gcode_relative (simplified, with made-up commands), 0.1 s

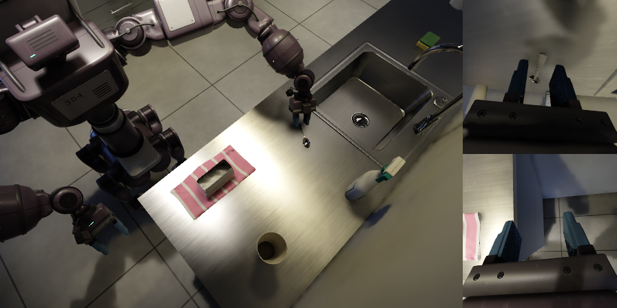R 603 -200 154, 75 7 -65, 9 -100 0, 60. L 673 590 27, 44 -29 -85, 53 85 -1, 33. Camera 886 -2 925, -30 28 -91, 67 74 0

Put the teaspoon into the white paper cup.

T2 G91 G1 X0.1 Y0.3 Z-1.1 A0.0 B0.0 C0.0 S30.0
